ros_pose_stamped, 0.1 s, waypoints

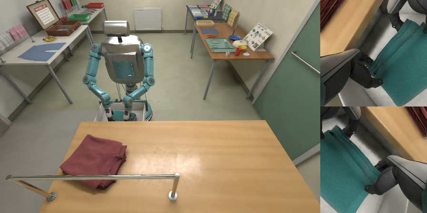R 523 -93 726, -36 0 -93, 93 0 -36, 41, tips 15 19 124, 21 75 126, 4 75 126. L 547 72 727, -34 10 -93, -90 26 36, 42, tips 15 -19 124, 21 -76 126, 4 -75 126. Base. Camera 1414 387 1793, -70 -2 -72, -2 100 -1
right_pose: {position: {x: 0.5231, y: -0.0931, z: 0.7258}, orientation: {x: -0.695, y: -0.695, z: 0.130, w: 0.130}}
right_gripper: {position: 0.0412}
right_thumb: {thumb_x: 0.0147, thumb_y: 0.0189, thumb_z: 0.1242}
right_index: {index_x: 0.0214, index_y: 0.0750, index_z: 0.1257}
right_middle: {middle_x: 0.0037, middle_y: 0.0751, middle_z: 0.1256}
left_pose: {position: {x: 0.5473, y: 0.0720, z: 0.7266}, orientation: {x: 0.591, y: -0.786, z: -0.144, w: 0.110}}
left_gripper: {position: 0.0419}
left_thumb: {thumb_x: 0.0148, thumb_y: -0.0187, thumb_z: 0.1243}
left_index: {index_x: 0.0212, index_y: -0.0756, index_z: 0.1258}
left_middle: {middle_x: 0.0040, middle_y: -0.0754, middle_z: 0.1256}
base: {forward: 0.0000, left: 0.0000, turn_left: 0.000}

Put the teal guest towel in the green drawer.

right_pose: {position: {x: 0.5270, y: -0.0937, z: 0.7259}, orientation: {x: -0.697, y: -0.697, z: 0.118, w: 0.118}}
right_gripper: {position: 0.0560}
right_thumb: {thumb_x: 0.0147, thumb_y: 0.0109, thumb_z: 0.1242}
right_index: {index_x: 0.0214, index_y: 0.0821, index_z: 0.1257}
right_middle: {middle_x: 0.0037, middle_y: 0.0821, middle_z: 0.1256}
left_pose: {position: {x: 0.5497, y: 0.0718, z: 0.7274}, orientation: {x: 0.593, y: -0.788, z: -0.133, w: 0.102}}
left_gripper: {position: 0.0558}
left_thumb: {thumb_x: 0.0148, thumb_y: -0.0116, thumb_z: 0.1243}
left_index: {index_x: 0.0212, index_y: -0.0826, index_z: 0.1258}
left_middle: {middle_x: 0.0040, middle_y: -0.0824, middle_z: 0.1256}
base: {forward: -0.0005, left: 0.0005, turn_left: 0.000}
